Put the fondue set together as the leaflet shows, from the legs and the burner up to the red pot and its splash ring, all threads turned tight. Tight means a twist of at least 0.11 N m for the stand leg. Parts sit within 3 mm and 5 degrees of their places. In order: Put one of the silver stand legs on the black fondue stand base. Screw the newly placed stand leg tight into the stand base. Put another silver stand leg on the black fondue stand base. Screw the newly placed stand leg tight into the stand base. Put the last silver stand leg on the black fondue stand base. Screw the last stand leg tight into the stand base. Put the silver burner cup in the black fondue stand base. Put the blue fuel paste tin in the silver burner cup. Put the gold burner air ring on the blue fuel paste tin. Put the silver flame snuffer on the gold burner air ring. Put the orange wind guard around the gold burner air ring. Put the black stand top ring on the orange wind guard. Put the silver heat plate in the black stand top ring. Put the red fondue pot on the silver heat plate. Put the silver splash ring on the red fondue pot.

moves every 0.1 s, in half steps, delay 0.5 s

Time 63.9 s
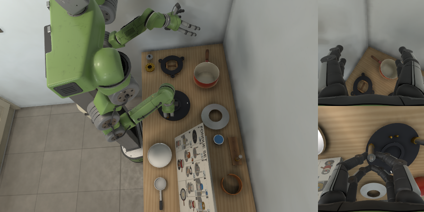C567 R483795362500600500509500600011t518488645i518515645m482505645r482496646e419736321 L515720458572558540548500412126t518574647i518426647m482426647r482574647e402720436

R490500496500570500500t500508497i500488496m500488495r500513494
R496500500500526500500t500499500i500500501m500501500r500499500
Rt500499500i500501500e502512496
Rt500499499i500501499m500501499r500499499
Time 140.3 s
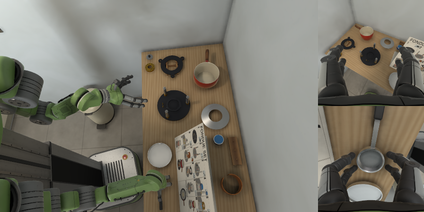C567 R466815264500600500402500480072t519456647i518544647m482544647r482456647e392740245 L449721361572558540549500413126t518574647i518426647m482426647r482574647e337721339

Rt500507499i500488498m500488498r500511498
Rt500516496i500472493m500473493r500526493
Rt500525492i500461486m500462486r500537487
Rt500525492m500464487
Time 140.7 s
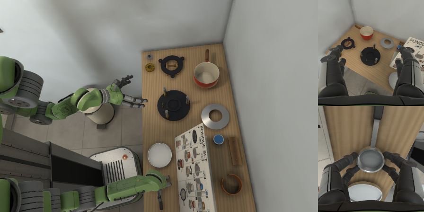C567 R466815264501600500402501480059t519462647i518536646m482536646r482463647e392740245 L449721361572558540549500413126t518574647i518426647m482426647r482574647e337721339

hold
hold
R498476500500502500500
R496454502500508502500
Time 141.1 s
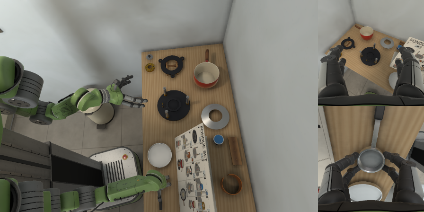C567 R466815264500600500402500480054t519465647i518535646m482534646r482466646e392740245 L449721361572558540548500413126t518574647i518426647m482426647r482574647e337721339

R486448512500524500500
R474450522500540500500
R468450528500548500500
R466452530500554502500
R464456530500556502500
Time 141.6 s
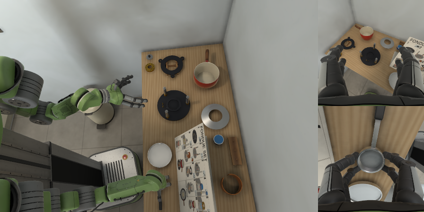C567 R465814264500600500402500480052t519466646i518534646m482533646r482467646e391740245 L449721361571558540548500413126t518574647i518426647m482426647r482574647e337721339

R464456530500556502500
R464456530500556500500
R464456530500556500500
R464456530500556502500
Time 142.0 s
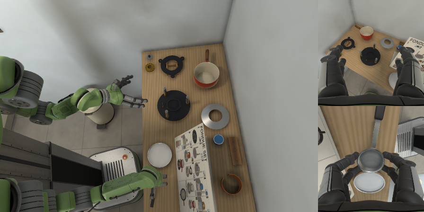C567 R461803268501600500400501506052t519466646i518534646m482533646r482467646e387739244 L449721361571558540549500413126t518574647i518426647m482426647r482574647e337721339

R466456530500556502500
R466456530500556502500
R466456530500556502500
R466458530500552500500
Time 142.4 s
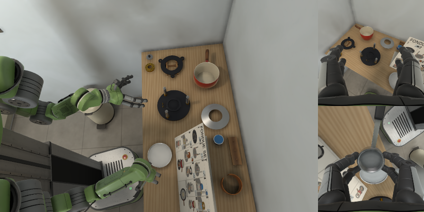C567 R453793275500600500412500547052t519466646i518534646m482533646r482467646e383739243 L449721361571558540549500413126t518574647i518426647m482426647r482574647e337721339

R468462526500548500500
R476470520502538502500
R484480512502526502500
R492490506
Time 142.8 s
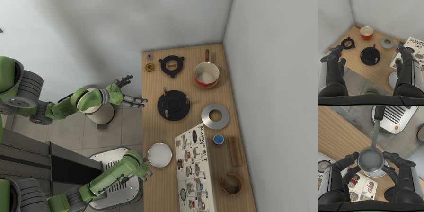C567 R446784281500600500439500579052t519466646i518534646m482533646r482467646e381738242 L449721361572558540549500413126t518574647i518426647m482426647r482574647e337721339

hold
hold
R498500498500500500500
hold
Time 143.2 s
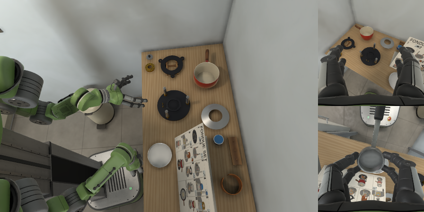C567 R440776287500600500471500596052t519466646i518534646m482533646r482467646e381737242 L449721361572558540549500413126t518574647i518426647m482426647r482574647e337721339

hold
R500498500
B503503500
B509508500
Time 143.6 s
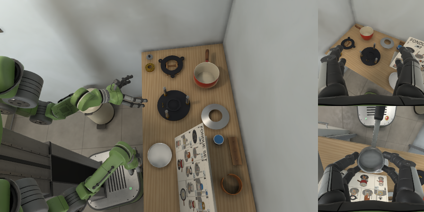C567 R439775288500600500476500597052t519466646i518534646m482533646r482467646e381736242 L449721361572558540549500413126t518574647i518426647m482426647r482574647e337721339

B516515500
Rt499524493i501463487m501465488r501535489 B523521500
B529526500
B535531500
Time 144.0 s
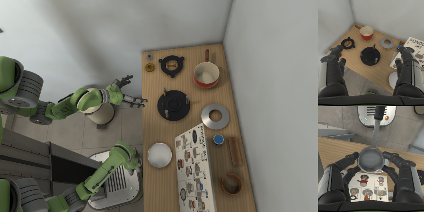C567 R439775288500600500476500597052t519466646i518534646m482533646r482467646e381736242 L449721361572558540549500413126t518574647i518426647m482426647r482574647e337721339

Ri501463487m501465488r501535489 B539535499
Ri501463487m501465488r501535489 B543539499
Ri501463487m501465488r501535489 B546542500
Ri501463486m501465487r501535488 B549545500
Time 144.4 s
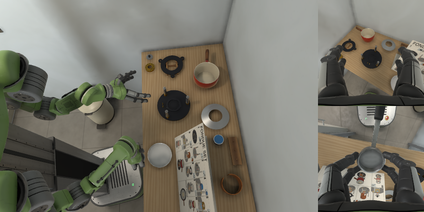C567 R444774296500600501476499597052t519466646i518534646m482533646r482467646e386736249 L454720369572557540549500413126t518574647i518426647m482426647r482574647e341721346

Ri501463486m501465487r501535488 B551546499
Ri501463487m501465488r501535489 B552547499
Ri501463487m501465488r501535489 B552547500
Ri501463487m501465488r501535489 B552546500
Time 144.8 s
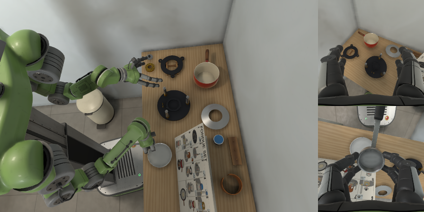C567 R458774315500600501476499597052t519466646i518534646m482533646r482467646e398736268 L468720389572557540548500412126t518574647i518426647m482426647r482574647e354721364

Ri501463486m501465487r501535488 B550544500
Ri501463486m501465487r501535488 B546542500
Ri501463487m501465488r501535489 B542539499
Ri501463487m501465488r501535489 B539535499
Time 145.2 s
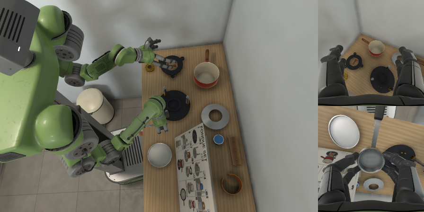C567 R475775341500600500476500597052t519466646i518534646m482533646r482467646e415736292 L485721414572558539548500412126t518574647i518426647m482426647r482574647e371721389

Ri501463487m501465488r501535489 B534531500
Ri501463486m501465487r501535488 B528526500
Ri501463486m501465487r501535488 B522520500
Ri501463487m501465488r501535489 B517514500
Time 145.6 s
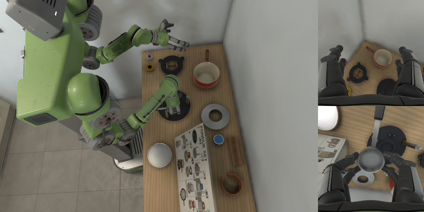C567 R491775364500600500476500597052t519466646i518534646m482533646r482467646e431736316 L502721438572558539548500412126t518574647i518426647m482426647r482574647e387721413

Ri501463487m501465488r501535489 B510509500
Ri501463487m501465488r501535489
Ri501463486m501465487r501535488
Ri501463486m501465487r502535488
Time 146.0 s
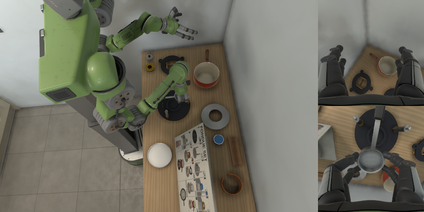C567 R502775380500600500476500597052t519466646i518534646m482533646r482467646e443736333 L512721454572558539548500412126t518574647i518426647m482426647r482574647e398721430

Ri501463487m501465488r502535489
Ri502463487m502465488r502535489
Ri502463487m502465488r502535489
Ri502463486m502465487r502535488
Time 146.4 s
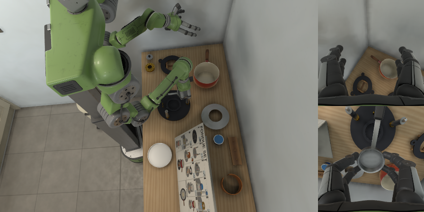C567 R504775384500600500476500597052t519466646i518534646m482533646r482467646e446736338 L515721457572558539548500412126t518574647i518426647m482426647r482574647e402721435

Ri502463486m502465487r502535488
Ri502463487m502465488r502535489
Ri502463487m502465488r502535489
R494502498i502463487m502465488r502535489
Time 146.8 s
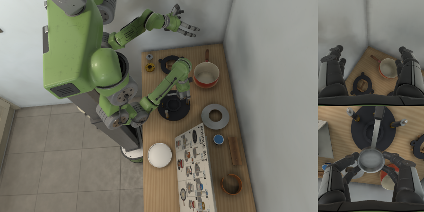C567 R504774383500600501476500597052t519466646i518534646m482533646r482467646e446736338 L514721456572558539548500412126t518574647i518426647m482426647r482574647e402721435

R484514494i502463486m502465487r502535488
R472532492i502463486m502465487r502535488
R462552490i502463486m502465487r502535488
R456566490i502463487m502465488r502535489
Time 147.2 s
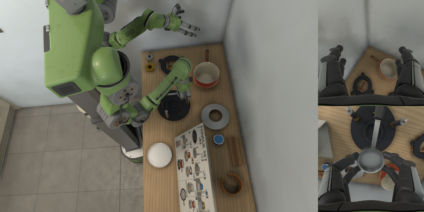C567 R504775383500600500476500597052t519466646i518534646m482533646r482467646e446736338 L515721457572558539548500412126t518574647i518426647m482426647r482574647e402721435

R456578494498502498500i502463487m502465488r502535489
R462582500i502463486m502465487r502535488
R470578506i502463486m502465487r502535488
R478568508i502463486m502465487r502534488
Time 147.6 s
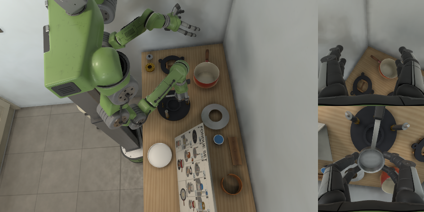C567 R500780382500600500476500597052t519466646i518534646m482533646r482467646e444738336 L515721457572558539548500412126t518574647i518426647m482426647r482574647e402721435

R484552506i502463486m502465487r502534488
R490532504i502463487m502465488r502534489
R496514502i502463487m502465488r502535489
Ri502463486m502465487r502535488
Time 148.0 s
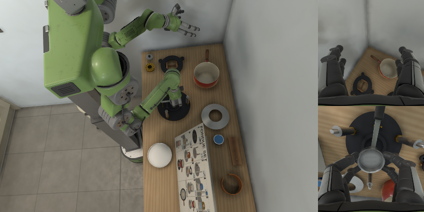C567 R491797381501600499477501597052t519466646i518534646m482533646r482467646e437741329 L514721457572558539548500412126t518574647i518426647m482426647r482574647e402721435

Ri502463486m502465487r502535488
Ri502463486m502465487r502534488
R498500500i502463486m502465488r502534489
R500504500i502463486m502465488r502534489
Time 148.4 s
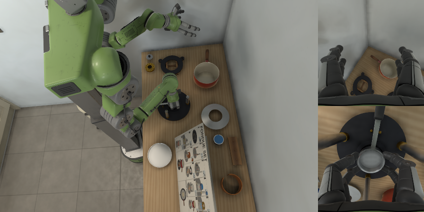C567 R488807383501600499477501597052t519466646i518534646m482533646r482467646e436742327 L515721457572558539548500412126t518574647i518426647m482426647r482574647e402721435

R500510498i502463486m502465487r502534488
R500510498i502463486m502465487r502535488
R500510500500500498500i502463486m502465488r502534489
R500510500i502463486m502465488r502534489
R500510500i502463486m502465488r502534489
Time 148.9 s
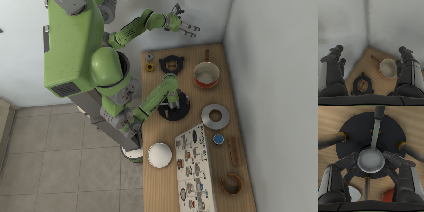C567 R489807383501600499477501597052t519466646i518534646m482533646r482467646e436742327 L515721457572558539548500412126t518574647i518426647m482426647r482574647e402721435

R500510500i502463486m502465488r502534489
R500510500i502463486m502465488r502534489
R500510500i502463486m502465488r502534489
R498506500i502463486m502465488r502534489
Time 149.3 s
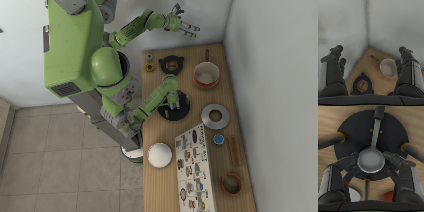C567 R489810383502600499477501597052t519466646i518534646m482533646r482467646e436742327 L515721457572558539548500412126t518574647i518426647m482426647r482574647e402721435

Ri502463487m502465488r502535489
R498502498i502464487m502465488r502535489
Ri502464487m502465488r502535489
R500498500i502464487m502465488r502535489
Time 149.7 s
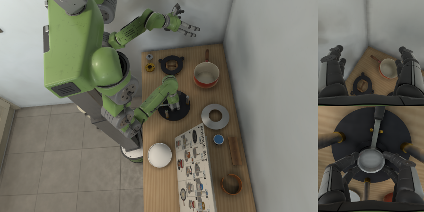C567 R489812383502600499477501597052t519466646i518534646m482533646r482467646e436742327 L515721457572558539548500412126t518574647i518426647m482426647r482574647e402721435

Ri502464487m502465488r502535489
Ri502464487m502465488r502535489
Ri502464487m502465488r502535489
Rt499524493i502465487m502467488r502533489
R498500500t499512498i501482496m501483496r501517497
Rt500499500i500500501m500500501r500500501
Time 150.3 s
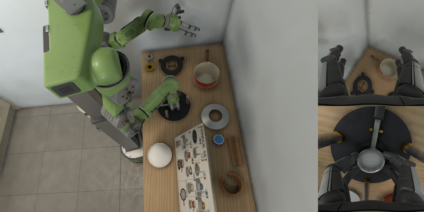C567 R489812383502600499477501597052t519466646i518534646m482533646r482466646e436743327 L515721457572558539548500412126t518574647i518426647m482426647r482574647e402721435

Ri500501500m500501500r500499500
Rt500499500i500501500m500501500r500499500
Rt500499500i500501500m500501500r500499500
Rt500497500i500502500m500502500r500498500
R500500498t500493500i500507500m500508500r500492500
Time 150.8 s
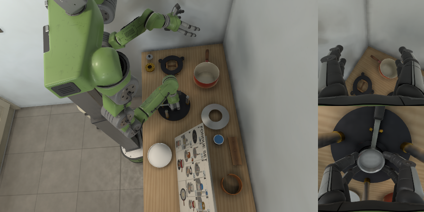C567 R489812383502600499477501597053t519465646i518534646m482533646r482466646e436743327 L515721457572558539548500412126t518574647i518426647m482426647r482574647e402721435

Ri500507500r500493499
Rt500497500i500505500
Rm500502500r500499500
hold
hold
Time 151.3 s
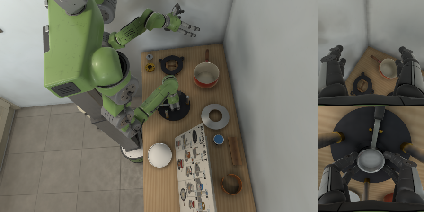C567 R489812383502600499477501597059t519462646i518537646m482536647r482463647e436743327 L515721457572558539548500412126t518574647i518426647m482426647r482574647e402721435

R498478498500498502500
R496454496500492504500
R496436490496476510500
R494426482492460518500
R496422480490448524500
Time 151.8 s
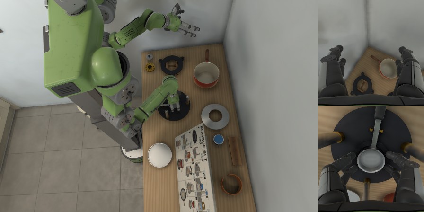C567 R489812383502600499477501597070t519457646i518543646m482543646r482457647e436743327 L515721457572558539548500412126t518574647i518426647m482426647r482574647e402721435

R500424478486442526500t500498500i500503500m500503500r500497500
R518436470482442524500
R540452462482442522500i500502500
R568472452480444520500
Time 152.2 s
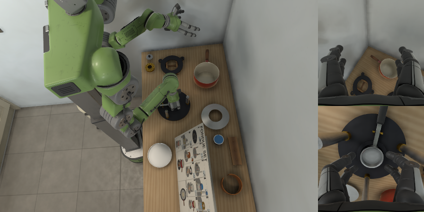C567 R488804382498600498469501595070t519457646i518543646m482543646r482457647e436742327 L515721457572558539548500412126t518574647i518426647m482426647r482574647e402721435

R588488442478446516500
R598504436478450512500
R602516434478452508500
R602524432478450504500
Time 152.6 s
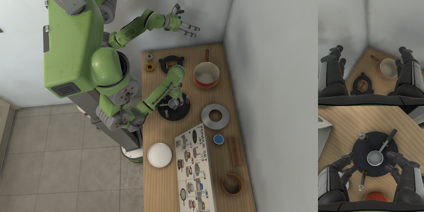C567 R489788376485598486434501575073t519455646i518545646m482545647r482456647e442737334 L515721457572558539548500412126t518574647i518426647m482426647r482574647e402721435

R596526430476446502500
R588530428472442500500
R582532428472440498500
R574534430472440494500
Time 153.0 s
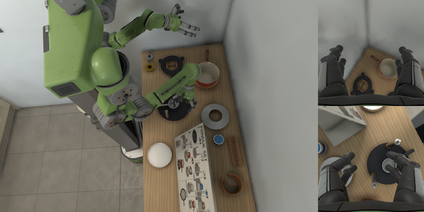C567 R506785364482592465410499544074t519455646i518545646m482545646r482455647e454727343 L515721457572558539548500412126t518574647i518426647m482426647r482574647e402721435

R568534430472440492500
R560534432474442490500
R554530438478444486500
R540526452484456488500
